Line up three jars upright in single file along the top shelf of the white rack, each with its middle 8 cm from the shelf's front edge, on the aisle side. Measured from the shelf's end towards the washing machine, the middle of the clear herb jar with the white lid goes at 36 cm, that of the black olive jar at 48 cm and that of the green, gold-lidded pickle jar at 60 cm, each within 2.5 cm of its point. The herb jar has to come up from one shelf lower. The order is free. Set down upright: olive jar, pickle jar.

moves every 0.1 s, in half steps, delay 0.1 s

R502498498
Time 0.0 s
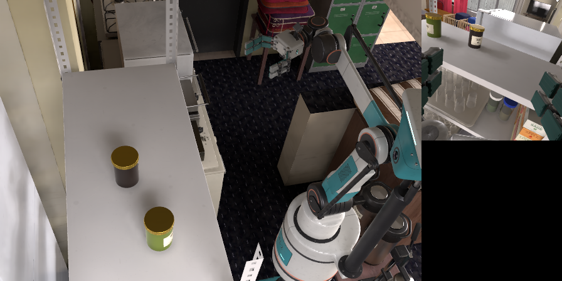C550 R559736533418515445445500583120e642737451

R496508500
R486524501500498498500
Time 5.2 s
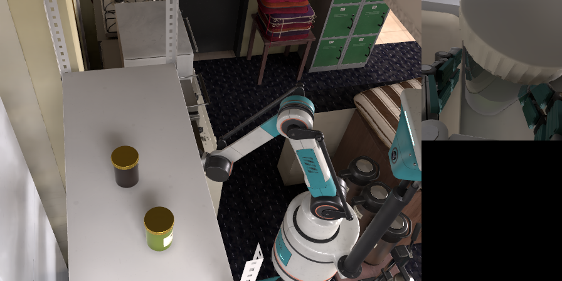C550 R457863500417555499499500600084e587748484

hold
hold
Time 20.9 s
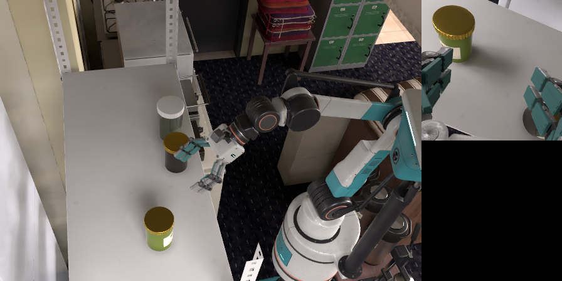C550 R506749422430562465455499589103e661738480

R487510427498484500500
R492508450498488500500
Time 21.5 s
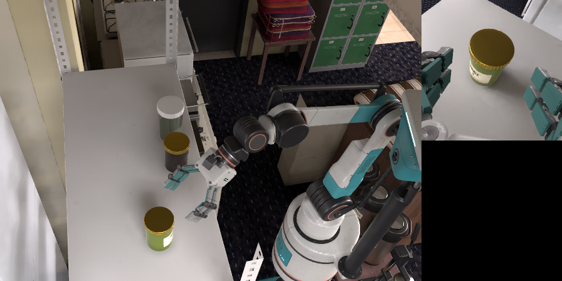C550 R503752407434562457445500584103e654736479

hold
hold
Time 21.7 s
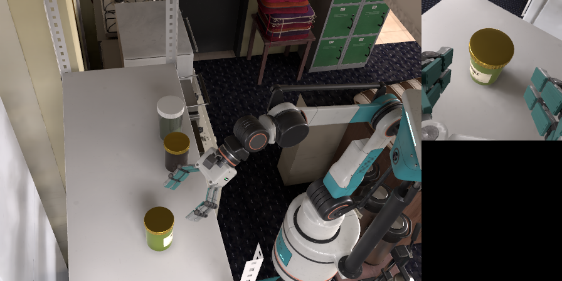C550 R503752407434562457445500584103e654736479

hold
R502498504
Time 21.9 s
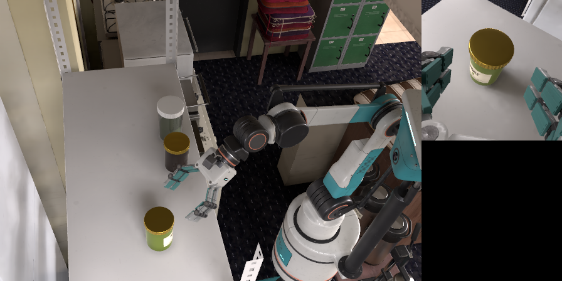C550 R502752407434562457445500584103e654736479

hold
hold
R494512498
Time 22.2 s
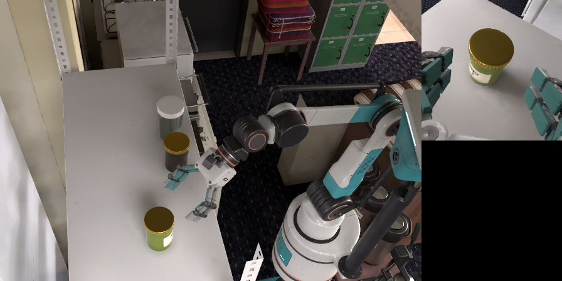C550 R502752407434562457445500584103e654736479

R482530489
R469548479500498502500
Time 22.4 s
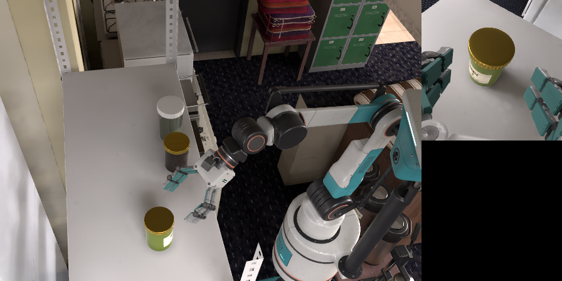C550 R501754406434561457445500584103e653736479

R461562472
R463562472
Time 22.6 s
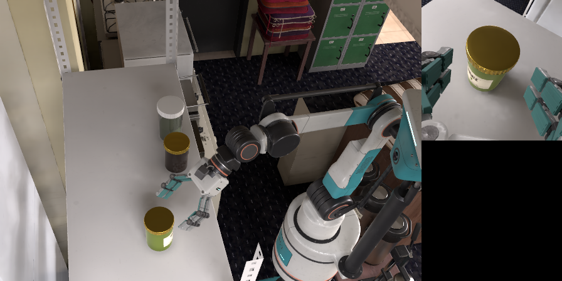C550 R496763402434561456444499583103e649736477

R469556477
R477542485
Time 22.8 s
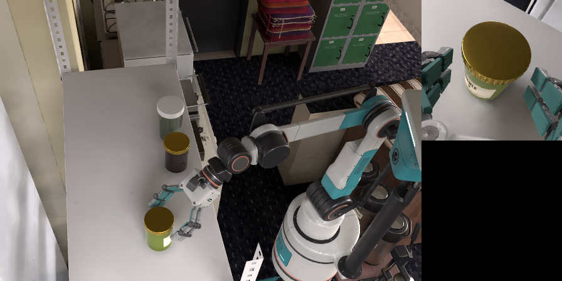C550 R491769399434561456444499583103e645735476

R484528491
R494512498
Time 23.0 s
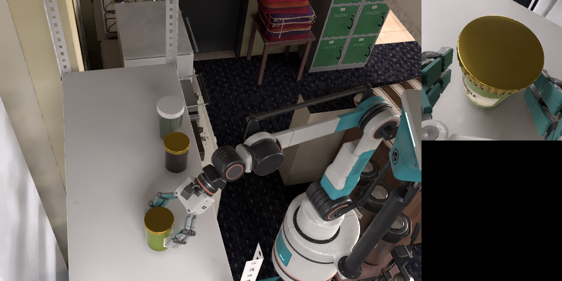C550 R489773397434561456444499583103e642735475

hold
hold
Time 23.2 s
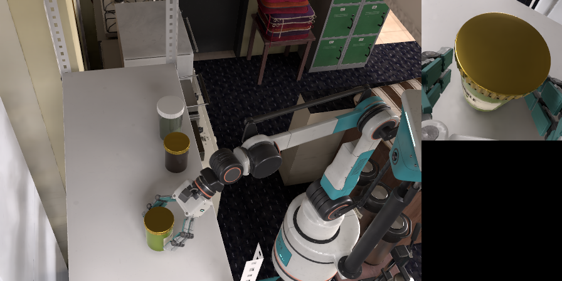C550 R489774397434561456444499583103e642735475

R502496504500500500460
R502496504500500500460
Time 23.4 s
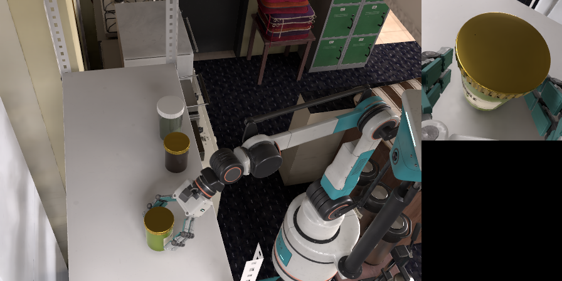C550 R489774397434561456444499583103e642735475

R502498504500500500460
R502498504500500500460
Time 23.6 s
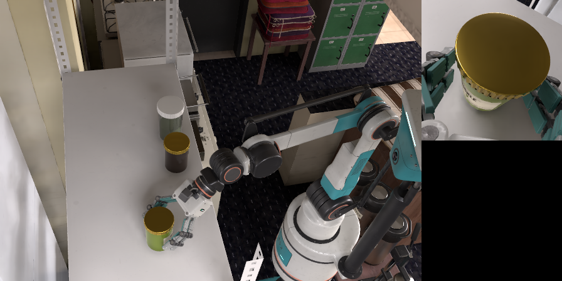C550 R489774397434561456444499583076e642735475

R502496504498500500460
R502496504498500500490
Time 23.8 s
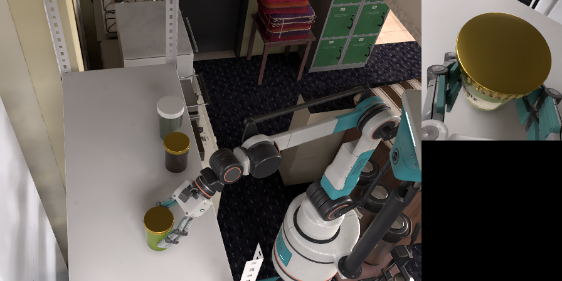C550 R489774397434561456444500583067e642735475

R504488504500500500490
R504472504500500500490
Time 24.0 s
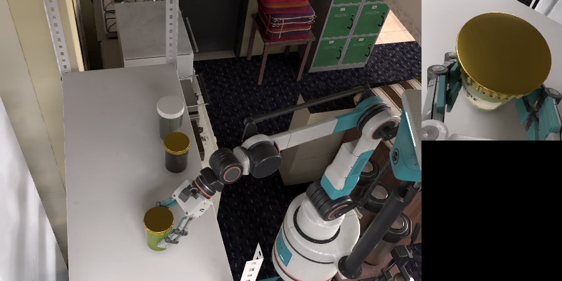C550 R489773397434561456444500583067e642735475

R504458504
R506452506
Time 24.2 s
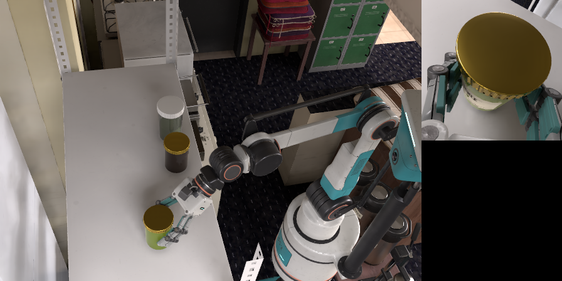C550 R489769397434561456444500583067e642735475

R504462506
R504480504
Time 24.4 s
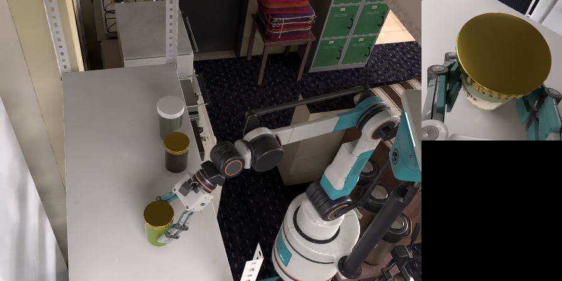C550 R489765397434561456444500583067e642735475

hold
hold
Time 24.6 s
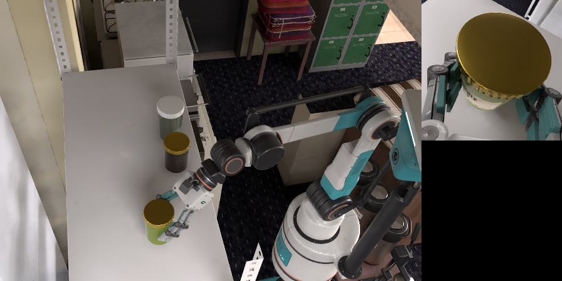C550 R489765397434561456444500583067e642735475

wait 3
R504494506
hold
R504494506
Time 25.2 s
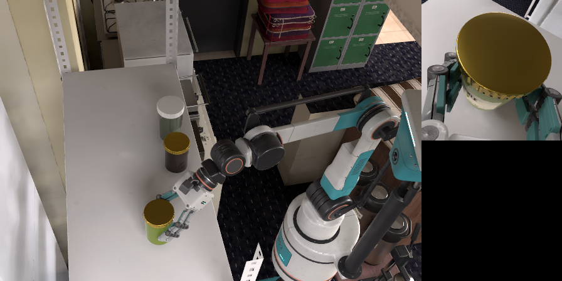C550 R489765397434561456444500583067e642735475

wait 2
R511494521
R518494539500504500500
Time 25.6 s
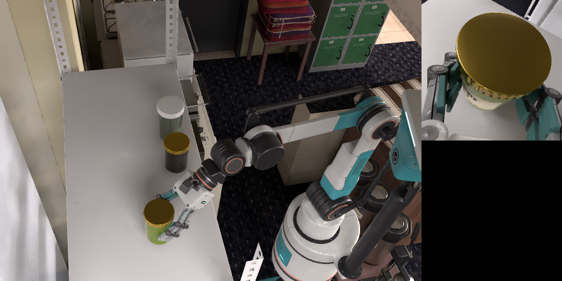C550 R489765398434561456444500583067e643735475

R527494559500508500500
R533496576500512502500
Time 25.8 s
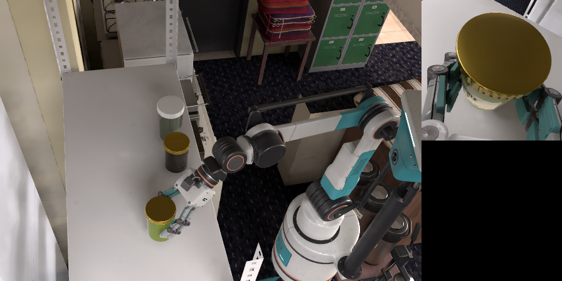C550 R491765402433561457446500584067e647735477

R536498588500514502500
R540502594500514500500
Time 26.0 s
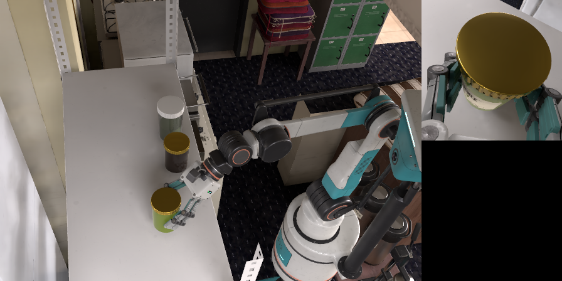C550 R495765411431561461450500587067e654736479

R538506594500514498500
R534514586500514500500
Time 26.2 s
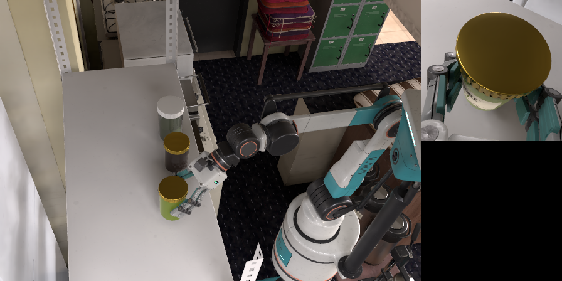C550 R499765421429561464454500589067e661738479

R527522565500512500500
R518528545500508500500
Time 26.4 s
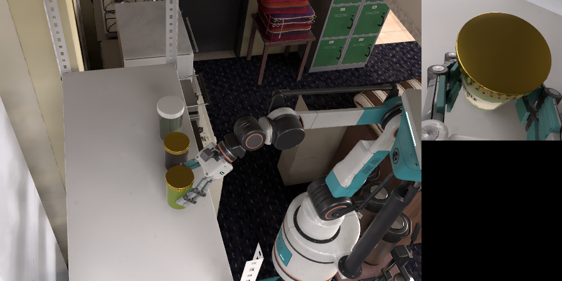C550 R503768430428561467459500591067e667740479

R509526522
R506524510500502500527
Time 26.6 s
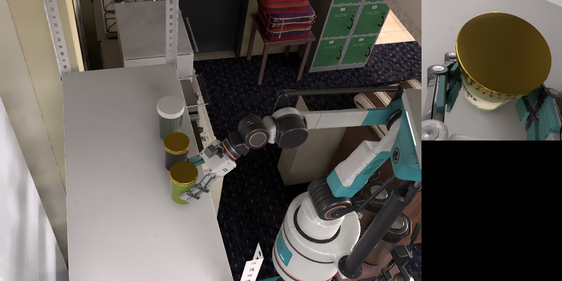C550 R504771433427561469461500592067e669740479

R504512504
hold
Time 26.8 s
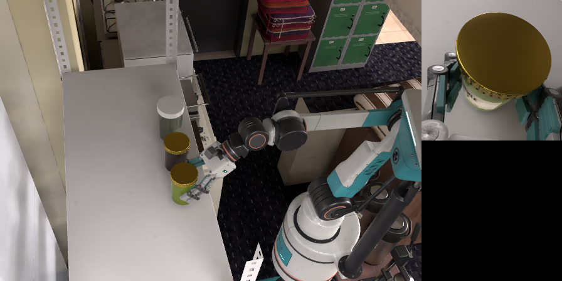C550 R504774434427560469461500592067e669740479

hold
hold
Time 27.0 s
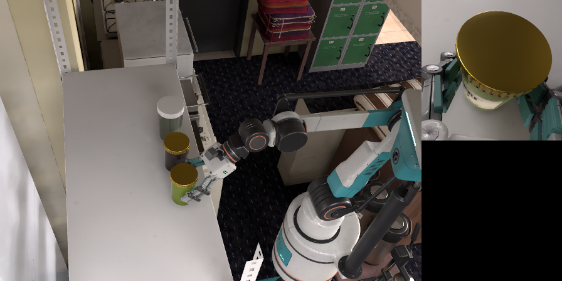C550 R504774434427561469461500592092e669740479

hold
hold
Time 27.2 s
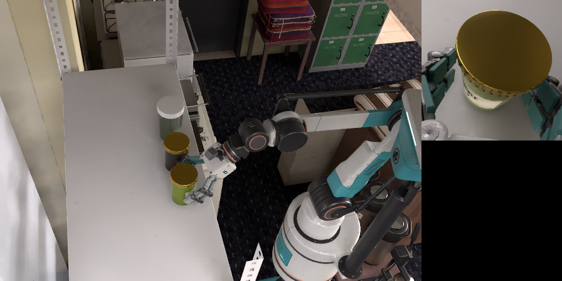C550 R504774434427561469461500592095e669740479

hold
hold
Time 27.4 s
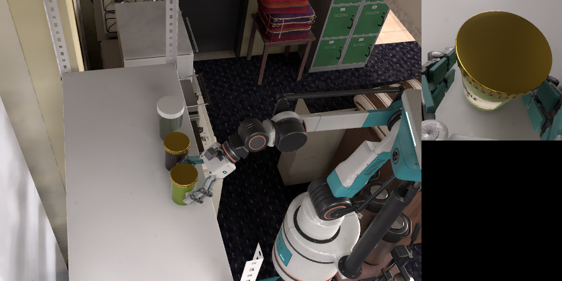C550 R504774434427561469461500592095e669740479

hold
hold
R502498500
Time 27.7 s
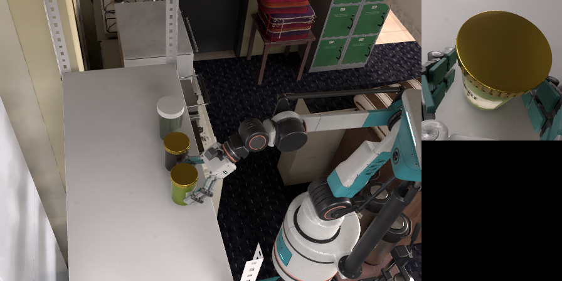C550 R504774434427561469461500592095e669740479

hold
hold
